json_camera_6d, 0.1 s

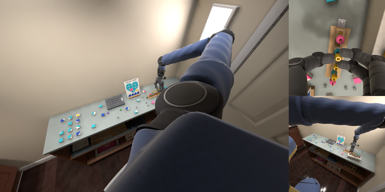R 162 -70 1150, -2 69 72, 51 63 -59, 6, tips 0 -16 158, 15 14 160, -15 12 160. Base. Head -58 48. Camera 879, 0 -66 -75
{"arm": {"position": [0.162, -0.070, 1.150], "rotation": [0.859, -0.361, 0.363, 0.512, 0.628, -0.586], "gripper": 0.006, "thumb": [0.000, -0.016, 0.158], "index": [0.015, 0.014, 0.160], "middle": [-0.015, 0.012, 0.160]}, "base": [0.000, 0.000, 0.000], "head": [-1.021, 0.837]}

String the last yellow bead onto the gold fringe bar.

{"arm": {"position": [0.161, -0.065, 1.156], "rotation": [0.859, -0.361, 0.363, 0.512, 0.629, -0.585], "gripper": 0.004, "thumb": [0.000, -0.015, 0.157], "index": [0.015, 0.012, 0.159], "middle": [-0.015, 0.011, 0.159]}, "base": [0.000, 0.000, 0.000], "head": [-1.020, 0.837]}
